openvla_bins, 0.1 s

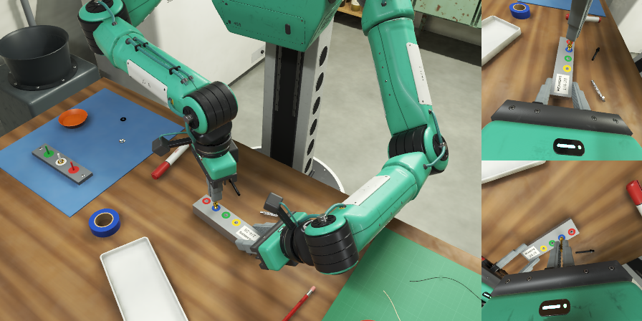R -51 63 902, 0 73 69, -42 -62 66, 5. L 19 147 881, -58 8 81, 67 -51 54, 40. Camera 734, 0 -73 -69

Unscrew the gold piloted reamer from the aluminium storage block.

126 126 123 120 118 126 13 128 128 128 129 128 128 83
